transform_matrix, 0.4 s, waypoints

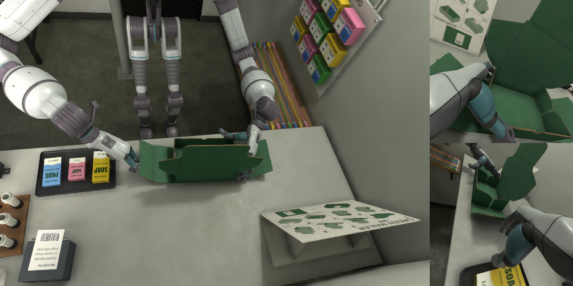R 660 -178 55, 4 7 -100, 55 83 8, 65, tips 22 15 154, 30 101 155, 6 101 154. L 680 221 55, 6 -83 -55, -98 -16 14, 119, tips 25 45 129, 32 -162 129, 5 -159 131. Base. Camera 1132 -73 1005, -46 23 -86, 19 97 16
right matrix: -0.836 0.547 0.037 0.660 0.548 0.833 0.068 -0.178 0.006 0.078 -0.997 0.055; gripper: 0.065; thumb: 0.022 0.015 0.154; index: 0.030 0.101 0.155; middle: 0.006 0.101 0.154
left matrix: 0.206 -0.977 0.059 0.680 -0.531 -0.162 -0.832 0.221 0.822 0.141 -0.552 0.055; gripper: 0.119; thumb: 0.025 0.045 0.129; index: 0.032 -0.162 0.129; middle: 0.005 -0.159 0.131
base: 0.000 0.000 0.000

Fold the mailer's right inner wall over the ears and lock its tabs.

right matrix: -0.875 0.473 0.104 0.670 0.484 0.854 0.190 -0.117 0.001 0.216 -0.976 0.074; gripper: 0.017; thumb: 0.023 0.038 0.149; index: 0.030 0.084 0.152; middle: 0.006 0.089 0.153
left matrix: 0.195 -0.979 0.058 0.681 -0.525 -0.154 -0.837 0.219 0.829 0.133 -0.544 0.047; thumb: 0.020 0.042 0.132; index: 0.030 -0.157 0.132; middle: 0.005 -0.158 0.132
base: 0.000 0.000 -0.001
